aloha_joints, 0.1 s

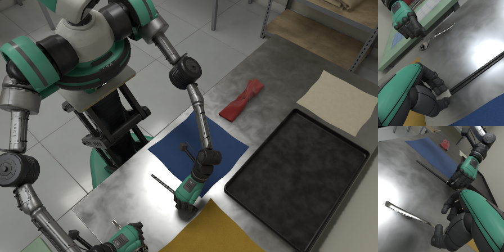R joints 61 47 -63 51 120 -80 -99, 527 -300 43, 1 18 -98, 0 98 18, 13, tips 17 27 106, 17 66 108, 6 44 75, -10 40 66, -21 39 60. L joints 65 2 -68 42 90 -61 -65, 550 -79 18, 0 -2 -100, 0 100 -2, 11, tips 16 -33 124, 21 -60 126, 4 -59 125, -13 -55 122, -28 -56 109. Torso joints 290. Base. Camera 828 -349 1042, -39 42 -82, 73 68 0
[1.140, 0.030, -1.187, 0.727, 1.574, -1.062, -1.132, 0.12, 0.016, -0.033, 0.124, 0.021, -0.060, 0.126, 0.004, -0.059, 0.125, -0.013, -0.055, 0.122, -0.028, -0.056, 0.109, 1.059, 0.813, -1.099, 0.891, 2.088, -1.397, -1.735, 0.14, 0.017, 0.027, 0.106, 0.017, 0.066, 0.108, 0.006, 0.044, 0.075, -0.010, 0.040, 0.066, -0.021, 0.039, 0.060, 0.290, 0.000, 0.000, 0.000]

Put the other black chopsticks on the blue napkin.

[1.140, 0.028, -1.187, 0.723, 1.574, -1.062, -1.135, 0.00, 0.016, -0.039, 0.122, 0.021, -0.055, 0.125, 0.004, -0.058, 0.124, -0.013, -0.054, 0.121, -0.028, -0.056, 0.109, 1.057, 0.805, -1.100, 0.884, 2.082, -1.394, -1.744, 0.13, 0.017, 0.027, 0.106, 0.017, 0.063, 0.107, 0.006, 0.044, 0.073, -0.010, 0.040, 0.066, -0.021, 0.039, 0.059, 0.290, 0.000, 0.000, 0.000]
